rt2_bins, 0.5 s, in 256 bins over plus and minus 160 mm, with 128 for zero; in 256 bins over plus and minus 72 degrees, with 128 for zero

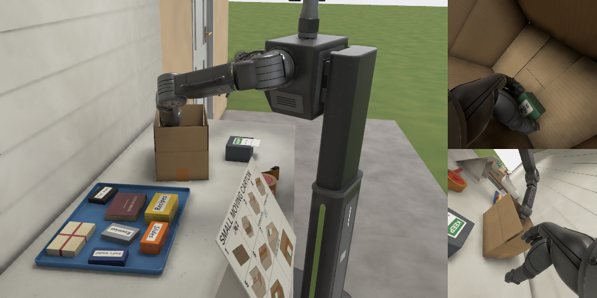R 558 -232 245, 14 35 -93, -11 94 33, 70, tips 13 -2 104, 17 80 105, 4 81 105, -10 82 102, -23 82 89. L 543 133 44, -18 34 -92, -65 67 37, 66, tips 13 0 104, 18 -78 105, 3 -78 105, -11 -79 102, -23 -79 90. Base. Camera -515 1209 746, 55 -74 -40, -80 -60 1

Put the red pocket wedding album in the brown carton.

0 128 128 128 128 128 128 34 128 128 128 128 128 128 128 128 128 128 128 128 128 128 128 127 129 216 128 128 128 50 127 127 128 128 128 128 128 128 128 128 128 128 128 128 128 128 128 128
